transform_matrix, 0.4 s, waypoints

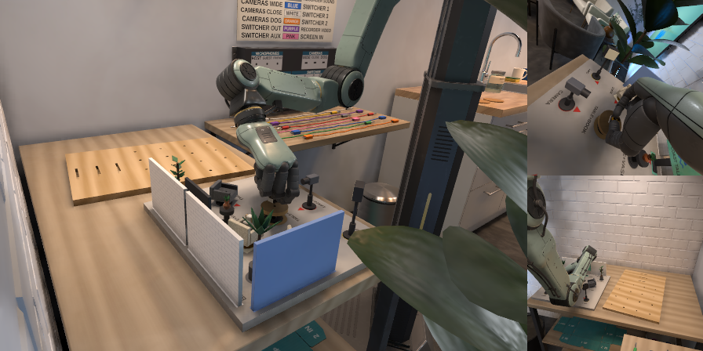R 229 483 58, -3 2 -100, -78 62 3, 3, tips 22 39 129, 25 69 130, 8 54 76, -14 52 68. Base. Camera 60 1111 397, 27 -88 -40, -95 -32 5
matrix: -0.619 -0.785 -0.025 0.229 -0.785 0.619 0.016 0.483 0.004 0.030 -1.000 0.058; gripper: 0.003; thumb: 0.022 0.039 0.129; index: 0.025 0.069 0.130; middle: 0.008 0.054 0.076; ring: -0.014 0.052 0.068
base: 0.000 0.000 0.000

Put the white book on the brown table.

matrix: -0.626 -0.779 -0.023 0.229 -0.777 0.627 -0.053 0.484 0.055 -0.015 -0.998 0.055; gripper: 0.000; thumb: 0.023 0.048 0.125; index: 0.026 0.060 0.126
